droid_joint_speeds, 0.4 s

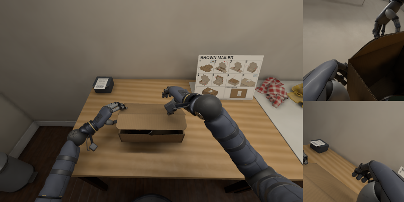R joints 26 25 -32 131 20 -82 41, 497 -66 1041, 23 28 -93, 94 19 29, 68, tips 15 5 124, 21 88 125, 4 88 125, -13 89 122, -27 87 110. L joints -3 20 -1 97 111 -43 -80, 523 151 929, 51 -67 -55, -48 31 -82, 56, tips 14 -12 124, 21 -85 126, 4 -81 125, -12 -77 122, -27 -79 109. Torso joints 759. Base. Head 0 48. Camera 129 0 1469, 67 0 -74, 0 -100 0

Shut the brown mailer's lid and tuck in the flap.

[0.50, -0.63, -0.89, -0.28, -0.57, -0.62, 0.34, 0.29, 0.000, 0.000, 0.000, 0.000, 0.000, 0.000, 0.000, 0.000, 0.000, 0.000, 0.000, 0.000, 0.000, 0.000, 0.000, 0.00, 0.00, 0.00, 0.00, 0.00, 0.00, 0.00, 0.43, 0.000, 0.000, 0.000, 0.000, 0.000, 0.000, 0.000, 0.000, 0.000, 0.000, 0.000, 0.000, 0.000, 0.000, 0.000, 0.001, 0.000, 0.000, 0.000, 0.00, 0.00]
